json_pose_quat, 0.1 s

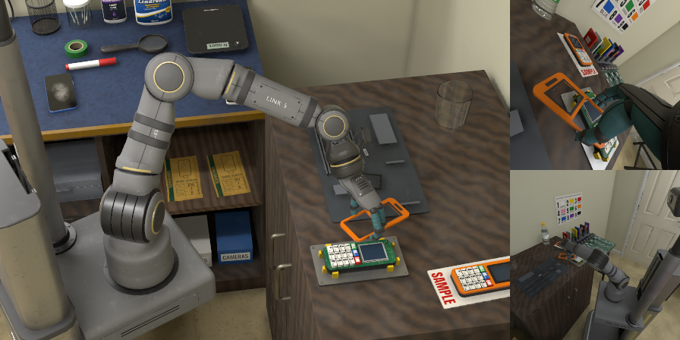R 454 -208 61, 1 0 -100, 2 -100 0, 55, tips 13 5 105, 17 73 105, 3 74 105. Base. Camera -300 -1044 1305, 37 61 -70, 85 -53 -1
{"arm": {"position": [0.454, -0.208, 0.061], "rotation": [0.000, -1.000, -0.011, -0.003], "gripper": 0.055, "thumb": [0.013, 0.005, 0.105], "index": [0.017, 0.073, 0.105], "middle": [0.003, 0.074, 0.105]}, "base": [0.000, 0.000, 0.000]}

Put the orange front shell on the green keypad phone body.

{"arm": {"position": [0.426, -0.219, 0.060], "rotation": [0.000, -0.997, 0.081, 0.002], "gripper": 0.040, "thumb": [0.014, 0.020, 0.104], "index": [0.017, 0.063, 0.105], "middle": [0.004, 0.069, 0.104]}}
